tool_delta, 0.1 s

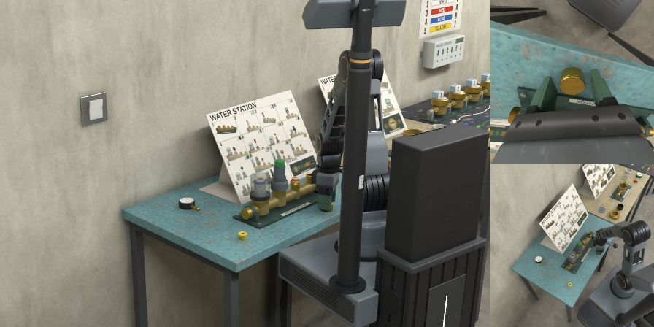R 249 857 1985, 0 100 0, -32 0 -95, 58. Camera 885, 0 35 94, 100 0 0

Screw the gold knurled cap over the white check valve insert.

R500500503500500500474
